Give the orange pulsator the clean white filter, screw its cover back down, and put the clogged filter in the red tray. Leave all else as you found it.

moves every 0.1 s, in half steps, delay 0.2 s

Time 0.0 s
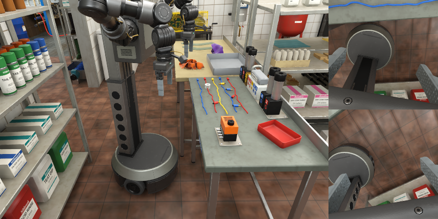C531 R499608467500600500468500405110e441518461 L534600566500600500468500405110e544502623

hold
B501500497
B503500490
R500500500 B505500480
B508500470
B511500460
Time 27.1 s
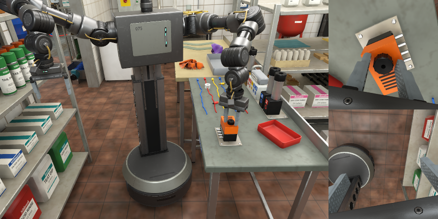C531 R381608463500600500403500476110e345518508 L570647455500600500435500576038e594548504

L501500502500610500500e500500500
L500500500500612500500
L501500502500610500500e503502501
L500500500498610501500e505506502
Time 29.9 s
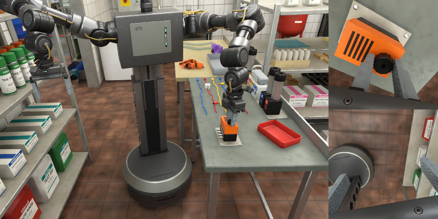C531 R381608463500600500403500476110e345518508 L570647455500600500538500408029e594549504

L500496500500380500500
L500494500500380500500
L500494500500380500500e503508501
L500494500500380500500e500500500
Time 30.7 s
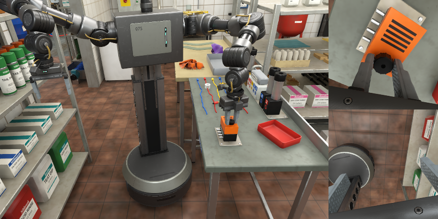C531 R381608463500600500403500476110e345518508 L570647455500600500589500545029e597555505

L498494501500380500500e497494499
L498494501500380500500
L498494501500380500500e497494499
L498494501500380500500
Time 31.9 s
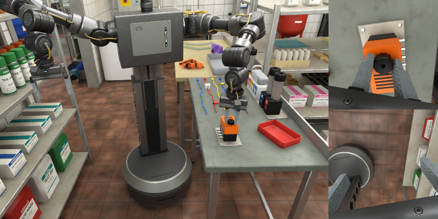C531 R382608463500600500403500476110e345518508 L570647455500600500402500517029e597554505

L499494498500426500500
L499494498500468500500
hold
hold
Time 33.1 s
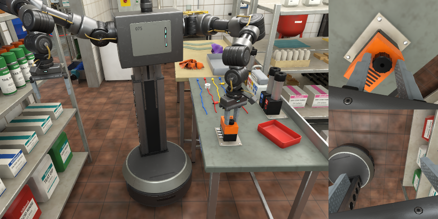C531 R381608463500600500403500476110e345518508 L570646454500600500409500459038e597556504

L501502502500614500500e492478497
L501502502500614500500
L500500500500614500500
L500502500500614500500e487476495
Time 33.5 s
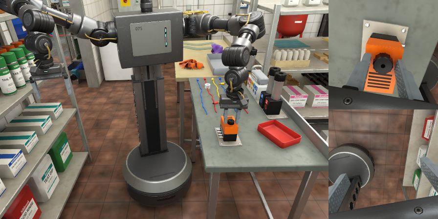C531 R381608463500600500403500476110e345518508 L570646455500600500405500530038e596552504

L500500500500614500500
L500500500500614500500
L500498500500614500500e497494499
L500500500500612500500e500500500
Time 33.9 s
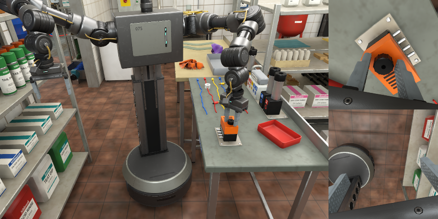C531 R381608463500600500403500476110e345518508 L570646455500600500455500589038e594547504

L500500500500614500500e500500500
L501500502500612500500e503504501
L500500500500614500500
L500500500500614500500e503504501
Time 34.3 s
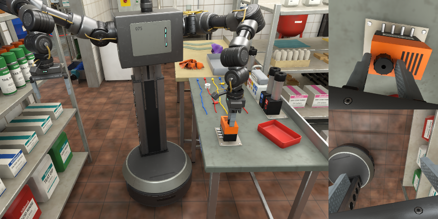C531 R381608463500600500403500476110e345518508 L570647455500600500531500595038e594547504

L500500500500614500500
L501500502500612500500e503502501
L500500500500614500500
L500500500500614500500e503504501
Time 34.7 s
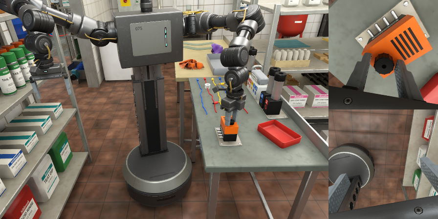C531 R381608463500600500403500476110e345518508 L570647455500600500589500546038e593547503

L500500500498614501500
L500500500498614501500e503504501
L500498500500614500500
L501500502500614500500e500502500
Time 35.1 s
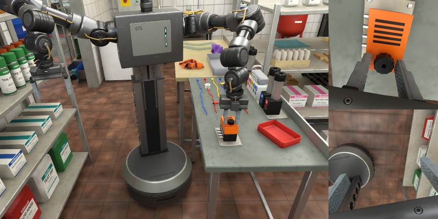C531 R381608463500600500403500476110e345518508 L570647455500600500595500469038e594547504

L500498500500606500500e503504501
L500500500500568500500
L502500499500530500500
hold
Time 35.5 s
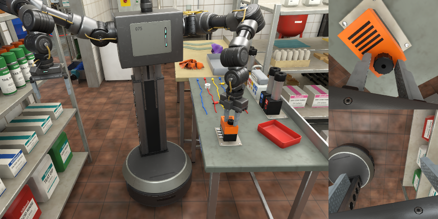C531 R381608463500600500403500476110e345518508 L570646455500600500549500413038e594547504

L500500500500500500481
hold
hold
hold
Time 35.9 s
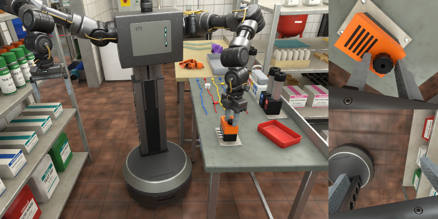C531 R381608463500600500403500476110e345518508 L570647455500600500543500410038e593547504

hold
hold
L500498500500492500500
L500498500500456500500
L500498500500416500500
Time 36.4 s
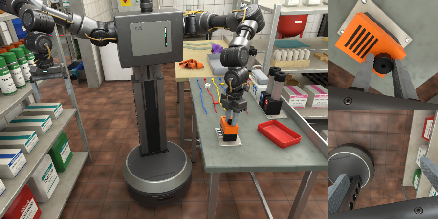C531 R381608463500600500403500476110e345518508 L570647455500600500543500410029e593548504

L500496500500392500500
L500496500500386500500
L500496500500386500500
L500494500500386500500
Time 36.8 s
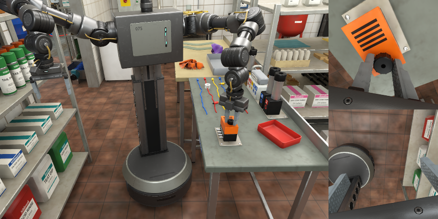C531 R381608463500600500403500476110e345518508 L570647455500600500585500448029e596552504

L500494500500386500500e503506501
L500492500500386500500e500498500
L498492501500388500500e497492499
L498492501500386500500e497494499
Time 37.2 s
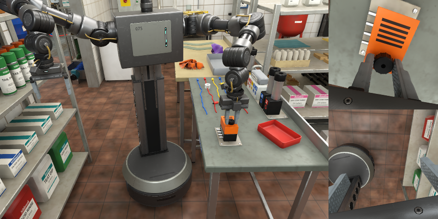C531 R382608463500600500403500476110e345518508 L570647455500600500597500524029e597554505

L498492501500386500500e500500500
L498492501500386500500e497496499
L498492501500386500500e497494499
L498492501500386500500e497492499
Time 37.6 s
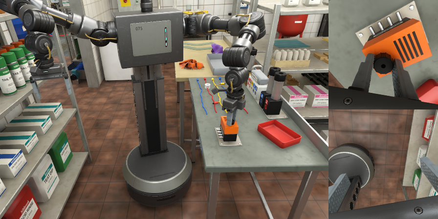C531 R382608463500600500403500476110e345518508 L570647455500600500552500586029e597555505

L498492501500386500500
L497492499500386500500e497496499
L497492499500388500500e497496499
L497492499500386500500e497492499
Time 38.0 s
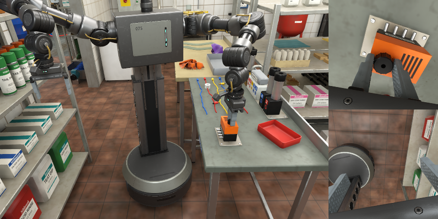C531 R382608463500600500403500476110e345518508 L570646455500600500476500597029e597555505

L497492499500386500500e500498500
L499492498500386500500e497492499
L499492498500386500500e500498500
L499494498500386500500e500498500
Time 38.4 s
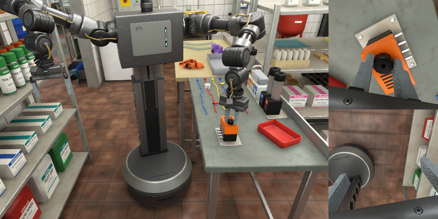C531 R382608463500600500403500476110e345518508 L570646455500600500414500552029e597554505

L499502498500386500500e500500500
L500504500500394500500
L499502498500430500500
L500502500498470501500
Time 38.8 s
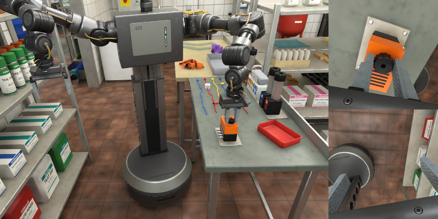C531 R381608463500600500403500476110e345518508 L570645455500600500403500476029e596554504

hold
hold
L499480494500506500500
L500464487502510499500
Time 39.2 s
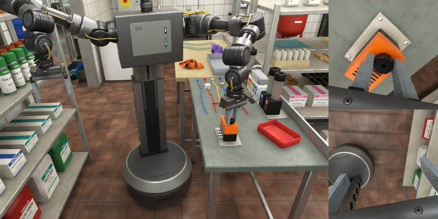C531 R381608463500600500403500476110e345518508 L570645455500600500411500455029e597555505

L498470468500520500500
L497496457500530500500
L497512448500536500500
L498518445500538500500
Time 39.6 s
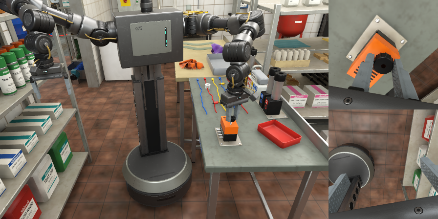C531 R381608463500600500403500476110e345518508 L570641451500600500407500464029e593552502

L500526445499538498500
L499536447499536498500
L497560457499530498500
L498584468498524501500
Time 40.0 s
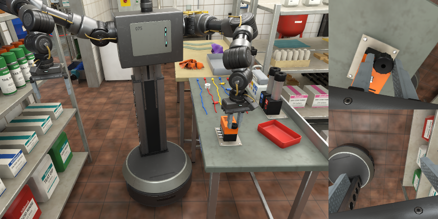C531 R381608463500600500403500476110e345518508 L569645440500600501401500489029e580556495

L501596484e463566487
L502592495e472562493
L502566499e483546497
L499544503
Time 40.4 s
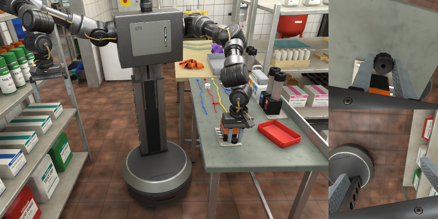C531 R381608463500600500403500476110e345518508 L569661434500600500400500503029e571569492

L500520500
L500510500
hold
hold
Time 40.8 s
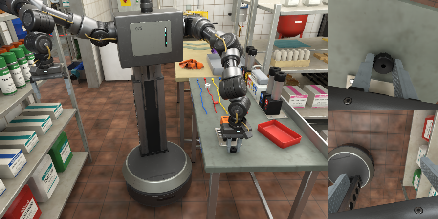C531 R381608463500600500403500476110e345518508 L569669434500600500400500503029e569574492

hold
L501500502500500500517
hold
hold
L500500500
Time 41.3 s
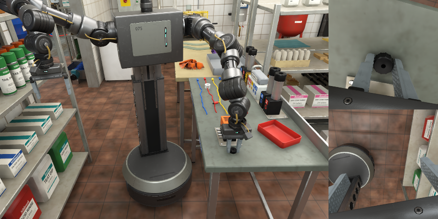C531 R381608463500600500403500476110e345518508 L569669434500600500400500503035e569574492

hold
hold
L500478500500500500528
L500436500
L501402506
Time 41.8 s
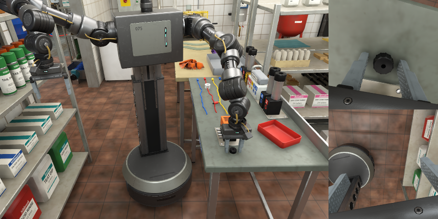C531 R381608463500600500403500476110e345518508 L569669434500600500400500503052e570573492

L501392515
L501408539
L505434569e582432540
L505462593
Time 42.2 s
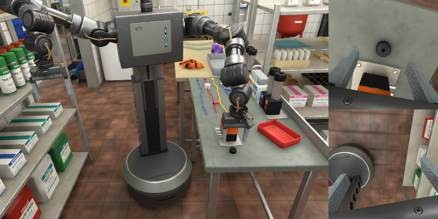C531 R381608463500600500403500476110e345518508 L569651436500600499400500503074e579558495

L506482604
L505510593
L503544565
L500562538
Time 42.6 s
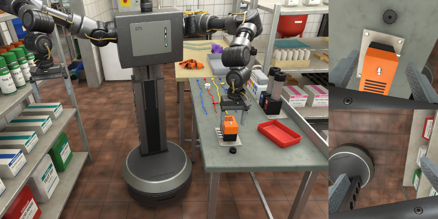C531 R381608463500600500403500476110e345518508 L570644454500600499400500503074e597552505

L499552516
L499532503
L500516500
L500506500
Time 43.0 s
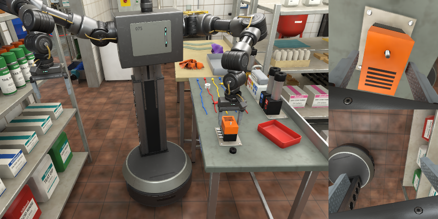C531 R381608463500600500403500476110e345518508 L570654461500600500400500503074e600558507

hold
hold
L500500500500500500479
hold
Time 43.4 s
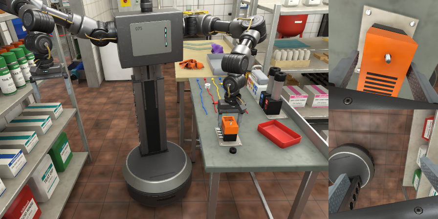C531 R381608463500600500403500476110e345518508 L570655461500600500400500502074e600559506

hold
hold
hold
hold
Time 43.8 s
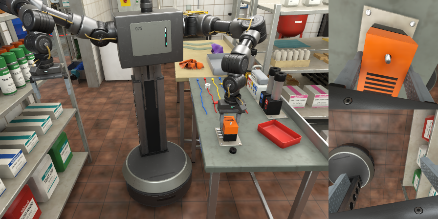C531 R381608463500600500403500476110e345518508 L570655461500600500400500502058e600559506

L500478500e498478501
L500454500
L500424500
L499410507
L499414525
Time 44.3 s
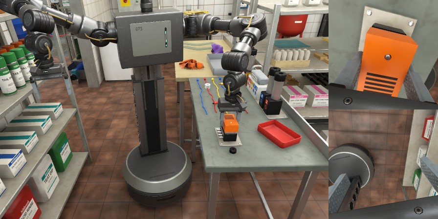C531 R381608463500600500403500476110e345519508 L570650460500600500400500502058e600553508

L499436549
L500490573
L499538585e540518532
L498568592e538536528
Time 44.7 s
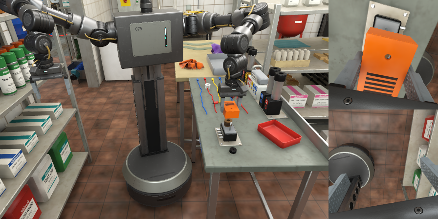C531 R381608463500600500403500476110e345519508 L570635467500600499400500502058e606545514

L496570589e535540527
L496574589
L497576581
L498582559
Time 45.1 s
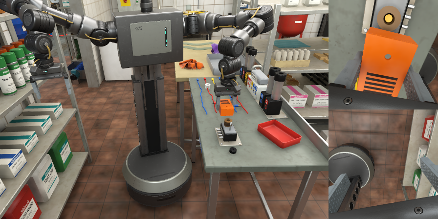C531 R381608463500600500403500476110e345518508 L569647485500600500400500503058e613554519

L500584536
L500568513
L500542504
L498520501
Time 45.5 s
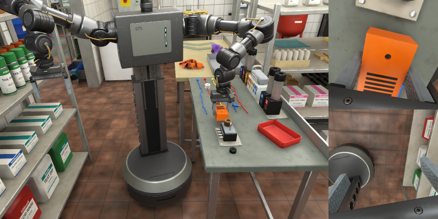C531 R381608463500600500403500476110e345518508 L569664495500600500400500502058e615565521

L498508501
L500504500
hold
hold
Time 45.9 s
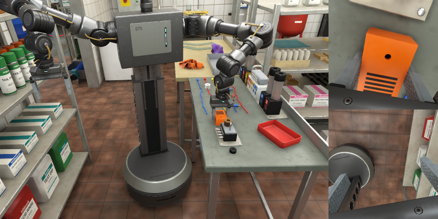C531 R381608463500600500403500476110e345518508 L569668496500600500400500502058e615568520

L500502500500500500516
hold
hold
hold
hold
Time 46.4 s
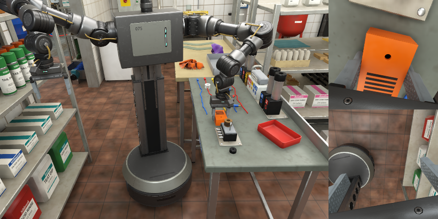C531 R381608463500600500403500476110e345518508 L569668496500600500400500502070e615568520

L500498500
L500476491e495476494
L502438477
L501416453
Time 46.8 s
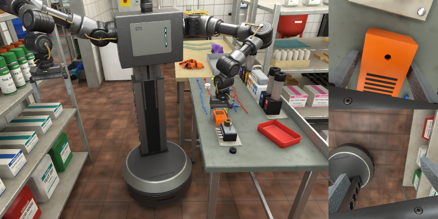C531 R381608463500600500403500476110e345518508 L569667495500600500400500502074e615566520

L504422427
L504436407
L504444398e454460460
L505452404500500500476
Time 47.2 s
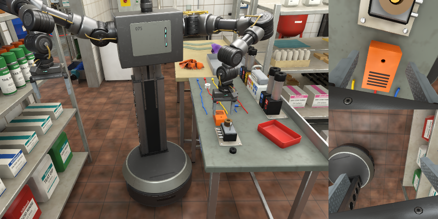C531 R381608463500600500403500476110e345518508 L569652482500600500400500502074e611556517

L504460422
L502472450
L502486477
hold
